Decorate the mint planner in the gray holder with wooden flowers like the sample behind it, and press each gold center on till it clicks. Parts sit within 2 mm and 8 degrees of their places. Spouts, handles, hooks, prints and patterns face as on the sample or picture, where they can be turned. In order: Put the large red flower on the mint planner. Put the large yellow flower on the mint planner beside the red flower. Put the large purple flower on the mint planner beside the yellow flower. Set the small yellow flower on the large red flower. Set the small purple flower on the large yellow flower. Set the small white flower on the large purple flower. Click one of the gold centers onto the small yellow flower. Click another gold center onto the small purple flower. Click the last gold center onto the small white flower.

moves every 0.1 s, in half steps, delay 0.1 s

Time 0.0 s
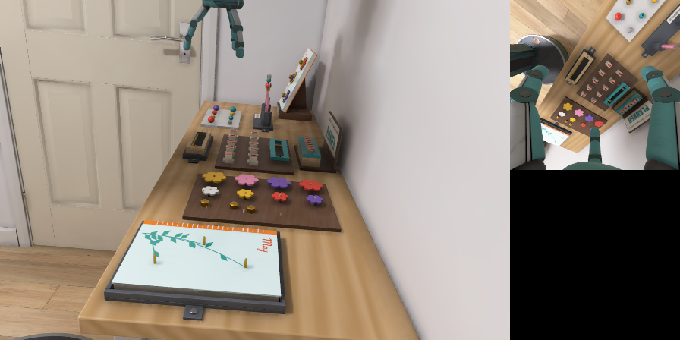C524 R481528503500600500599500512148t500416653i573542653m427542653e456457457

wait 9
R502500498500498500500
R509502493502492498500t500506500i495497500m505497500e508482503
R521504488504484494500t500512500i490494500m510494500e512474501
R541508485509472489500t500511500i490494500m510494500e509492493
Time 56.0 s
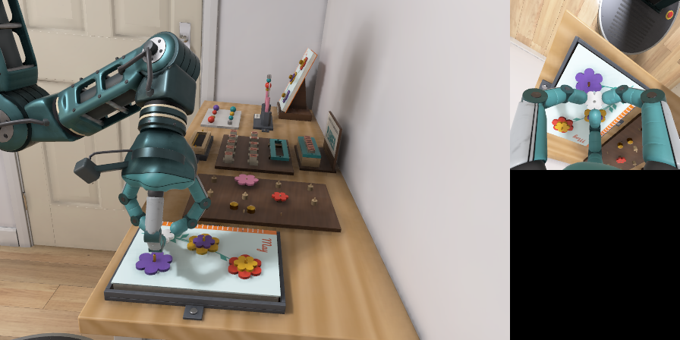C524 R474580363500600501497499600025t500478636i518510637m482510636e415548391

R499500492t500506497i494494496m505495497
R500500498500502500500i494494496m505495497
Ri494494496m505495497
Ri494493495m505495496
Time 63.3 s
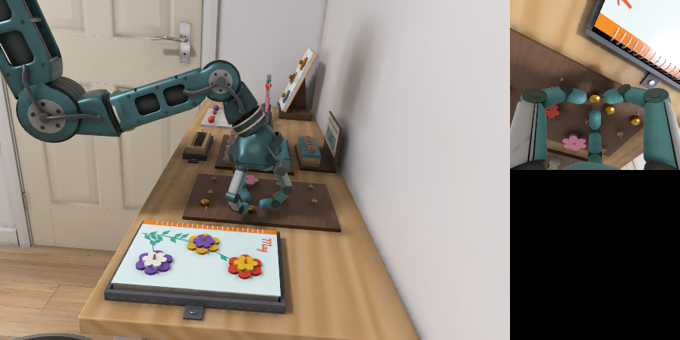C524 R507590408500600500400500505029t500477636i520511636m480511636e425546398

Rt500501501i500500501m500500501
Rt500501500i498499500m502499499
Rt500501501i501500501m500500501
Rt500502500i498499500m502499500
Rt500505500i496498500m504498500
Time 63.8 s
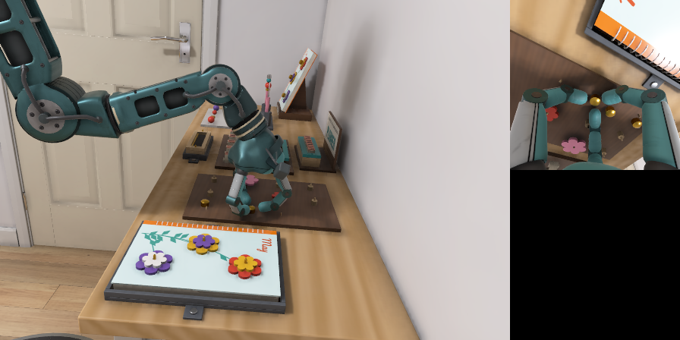C524 R507591408500600500400500505025t500479636i518510636m482510636e425546398

Rm504498500
Rt500504500i496498500m504498500
Rt500504500i496498500m504498500
Rt500504500i496498500m504498500
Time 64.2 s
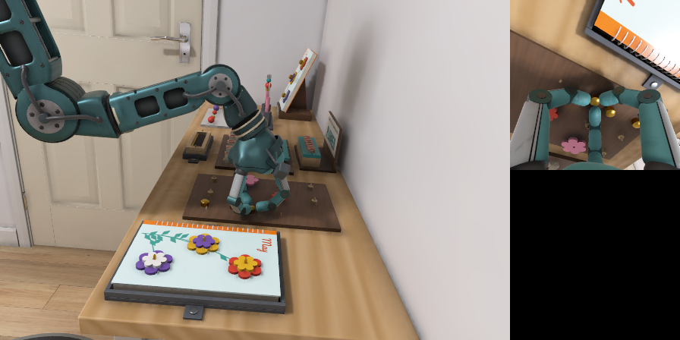C524 R507591408500600500400500505015t500484636i514508636m486508636e425546398

Rt500504500i496498500m504498500
Rt500499500i500500501m502499500
Rt500500499i497499498m502499498
Rt500502498i495497496m504498497
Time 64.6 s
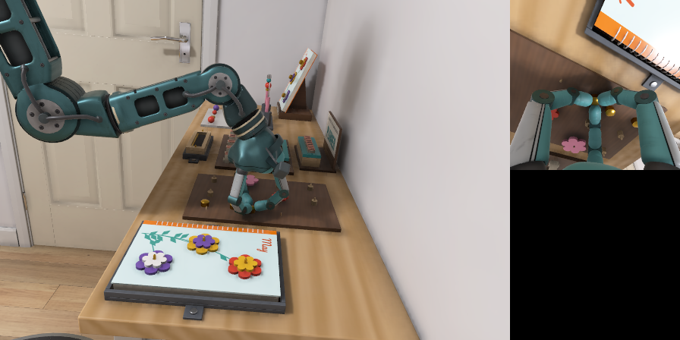C524 R507590408500600500400500505010t500486636i512507637m489507637e425546398

Ri496497496
R500496500t500503498i495497496m504497497
R500490500m505497496
R500480500t500504498i494496496m506497496
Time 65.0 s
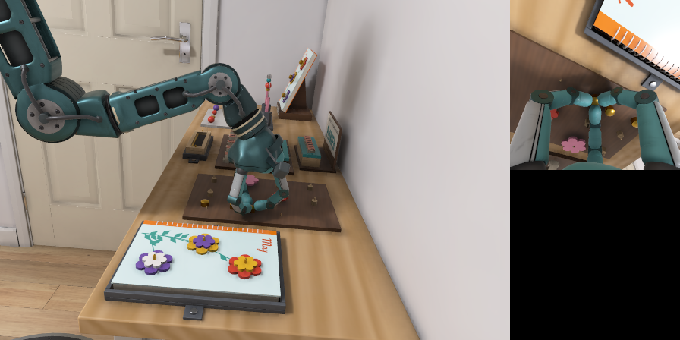C524 R506590408500600500400500505010t500486636i512507637m489507636e425546398

R500474498t500504497i493496495m506496495
R499476484500506500500
R499478464500512502500
R499476442500518502500
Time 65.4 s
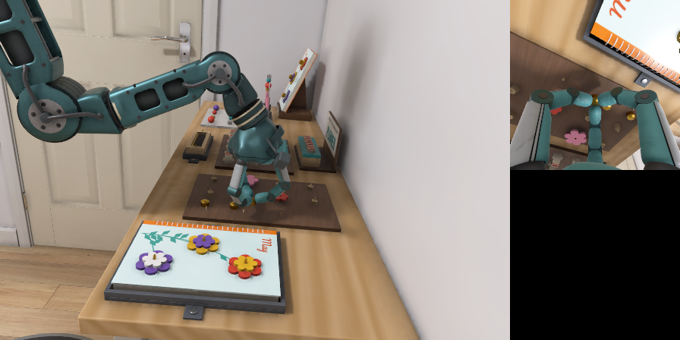C524 R506585406500600500400500508010t500486636i512507637m489507636e426546398

R498474424500524500500
R498478409500530500500
R496484403500532500500
R496490401500532500500
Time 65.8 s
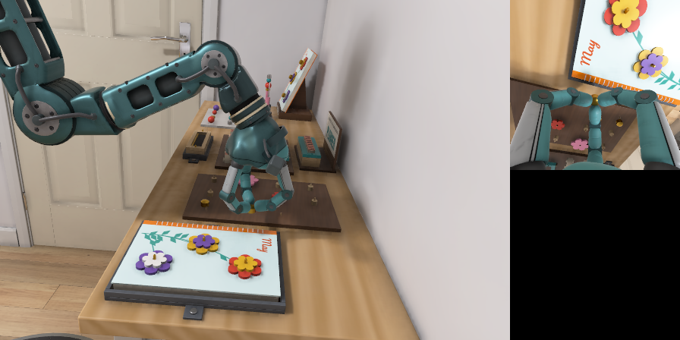C524 R506580388500600500404500527010t500486636i512507637m489507636e427545394

R498496403498532500500
R497500413498528500500
R496500427498524500500
R498500450498516500500
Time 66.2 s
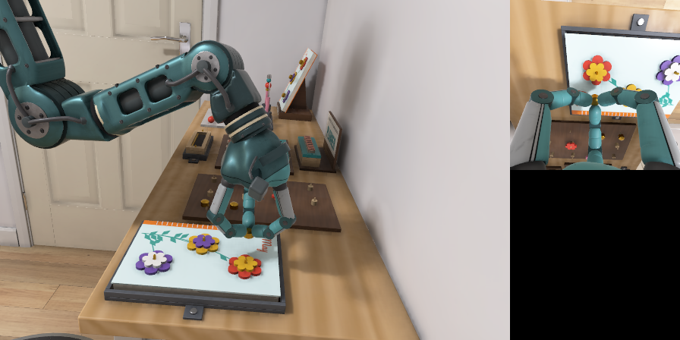C524 R505579368500600501412500548010t500486636i512507637m489507636e429545389

R501498470498510500500
R499500486500506500500
R499500494
hold
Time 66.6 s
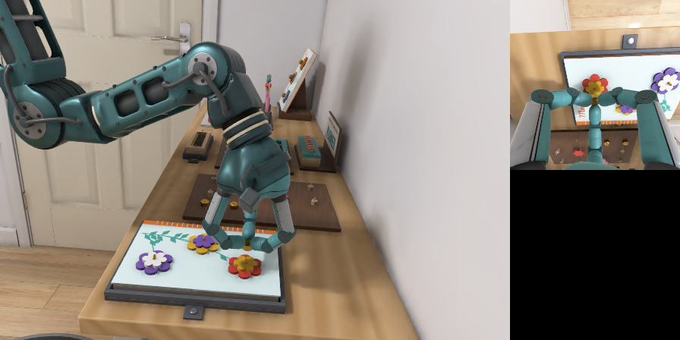C524 R505579362500600500416500554010t500486636i512507637m489507636e430544387

R500500500
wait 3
R500506500t500508495i488493491m511494491
R500510498t500513490i482490484m517490484
R500512496t500514489i480489482m519489482
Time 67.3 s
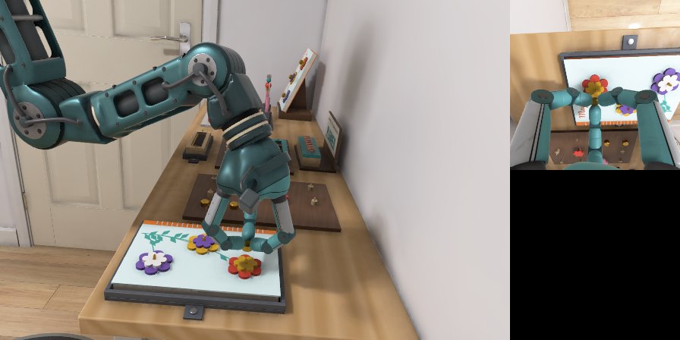C524 R505580362500600500416500554010t500486636i512507637m489507636e430544387

R500514498
R500514500
R500512500
R500510500
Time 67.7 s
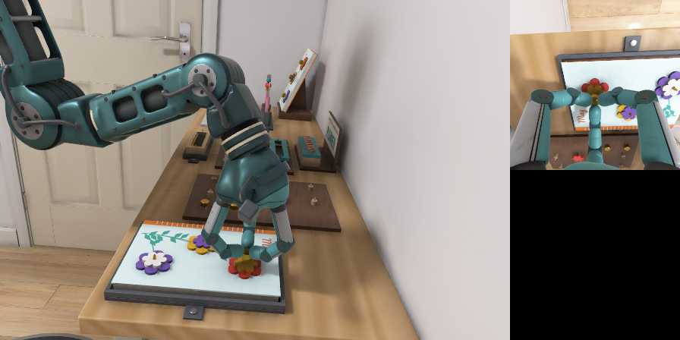C524 R505582362500600500416500554010t500486636i512507636m489507636e429544387

R500510500
hold
hold
hold
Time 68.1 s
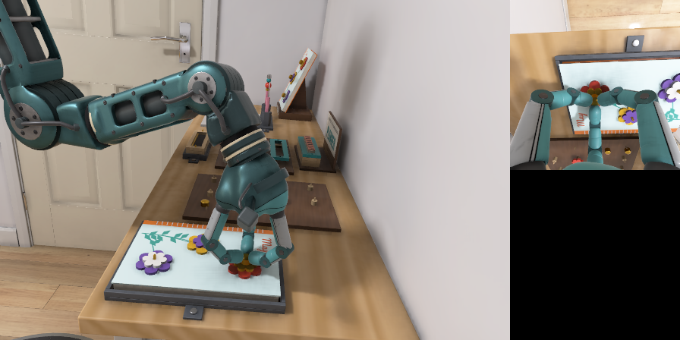C524 R505585362500600500416500554010t500486636i512507636m489507636e428545387

R500508500
R500514500
R500522500
R500528500500500502500
R500528500
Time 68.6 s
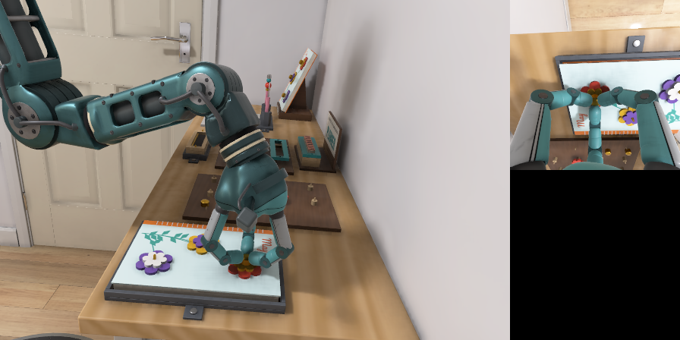C524 R505585362501600500416501554010t500486635i512507636m489507635e428545387

R500526500
hold
hold
R500516500
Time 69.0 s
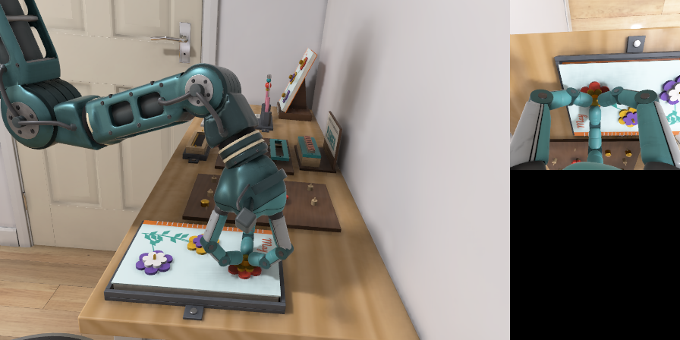C524 R505585362502600499416502554011t500486635i512507635m488507635e428545387

R500508500
R500504500
R500498500
hold
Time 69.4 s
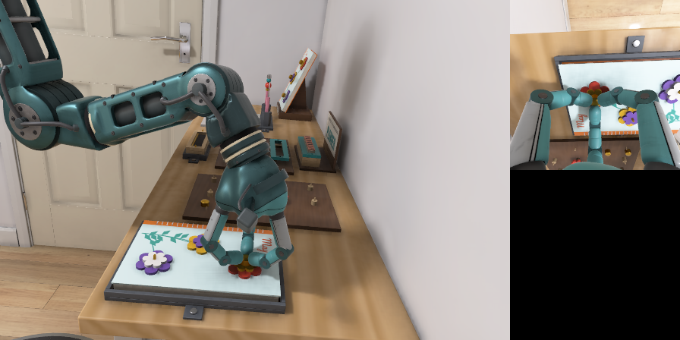C524 R505585362500600500416500554010t500486635i512507636m489507636e428545387

hold
Rt500511492i484491487m515491487
R500500500t500504497i494497496m506497496
Rt500499500i501500500m499500500
Rt500498500
Rt500497500i502501500m498501500
Rt500497500i503502500m497502500
Rt500496500i505503500m495503500
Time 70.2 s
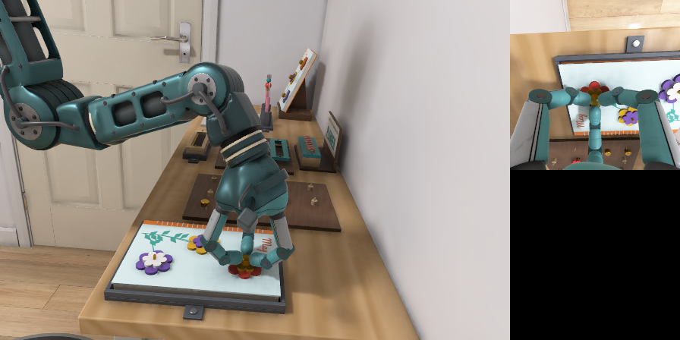C524 R505585362500600500416500554013t500484635i513507636m488507636e428545387

hold
R500494500t500497501m497502501
R500488500
R500478500
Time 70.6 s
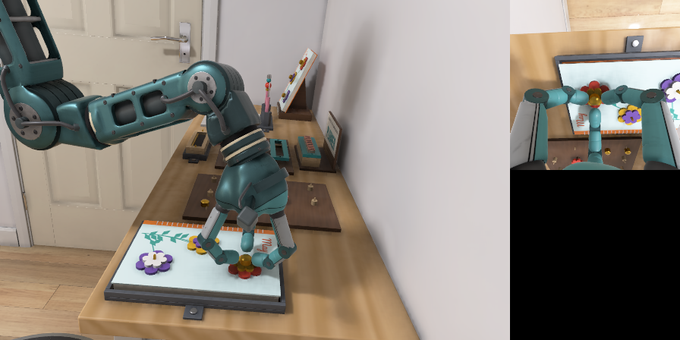C524 R505584362500600500416500554023t500480636i517510636m483510636e428545387

R500470504
R498478518500496500500
R495492538500492500500
R491498563500486502500
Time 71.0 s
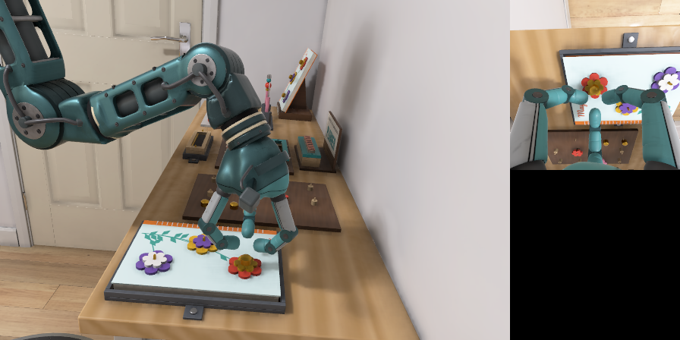C524 R505579364500600500415500553023t500480636i517510636m483510637e429544387

R489498583500482500500
R488500599500480500500
R487500605500480500500
R485504605502478500500
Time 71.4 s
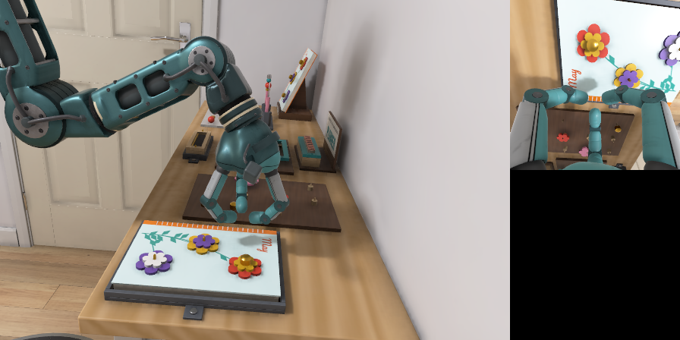C524 R502579383500600499409500541023t500480636i517510636m483510637e425546392

R485510605502478500500
R488516593502482502500
R489518577502484502500
R494512552502488500500
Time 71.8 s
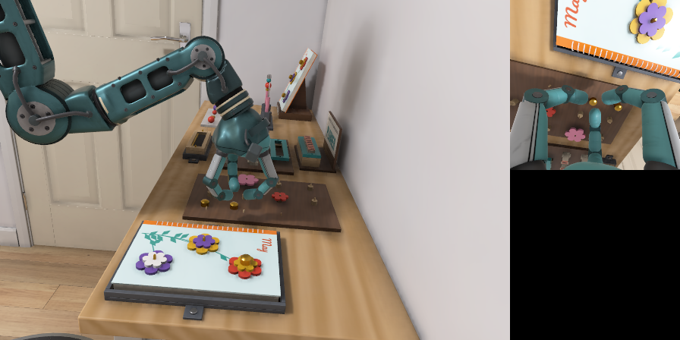C524 R499582405499600500404500526024t500480636i517510636m483510637e422547397

R496508528
R499504512500498500500
hold
hold
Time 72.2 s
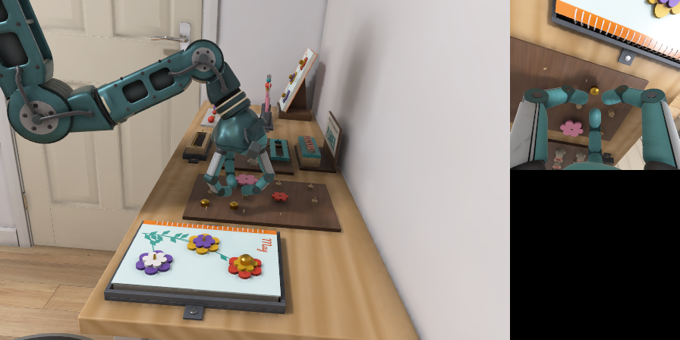C524 R498583411500600499402500522024t500480636i517510636m483510637e421547399

hold
hold
R500512500
R500522500
R500528500
